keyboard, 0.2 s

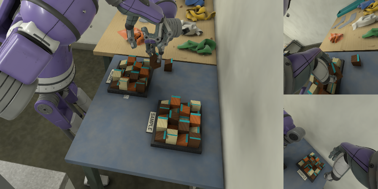R 11 320 505, 1 100 0, 100 -1 5, 51, tips 15 14 124, 24 80 126, 6 80 125, -10 40 66. L 56 594 820, 1 100 0, 50 0 -86, 33, tips 15 -22 124, 24 -70 125, 7 -71 125, -10 -43 56. Base. Camera 730, -1 71 70, 100 1 0

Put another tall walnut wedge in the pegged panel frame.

R> x1 L> a17 w2 q18 x15
